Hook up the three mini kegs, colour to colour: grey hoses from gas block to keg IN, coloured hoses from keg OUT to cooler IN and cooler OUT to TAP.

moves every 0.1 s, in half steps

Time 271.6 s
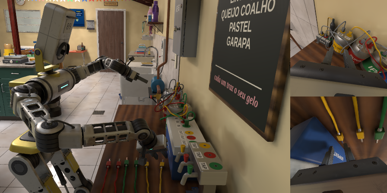C516 R518626453541578547409533526032e426580408 L502576589581548533538499408032e429556637

R500514500494490501500
R500520500492486502500
R500530500493488504500
R500538500495494503500
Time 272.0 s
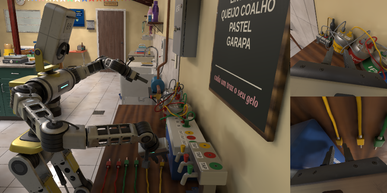C516 R518631453536581546407532516028e428581410 L502576589581548533538499408032e429556637

R499534498
R497524499500498500496
R492512502502500508500
R488506504503502516500
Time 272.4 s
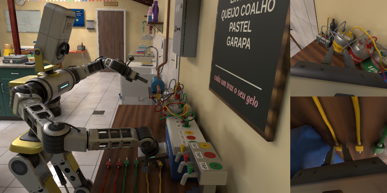C516 R517635453533582547405528516024e429583411 L502576589581548533538499408032e429556637

R484504503503502521500
R482504504504500522500
R484502503504502522500
R486500503503502519500
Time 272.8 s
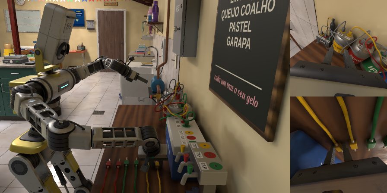C516 R513636454519585549402512518024e432583414 L502576589581548533538499408032e429556637

R492500502503500510500
R498500501502500504500
hold
R500500500
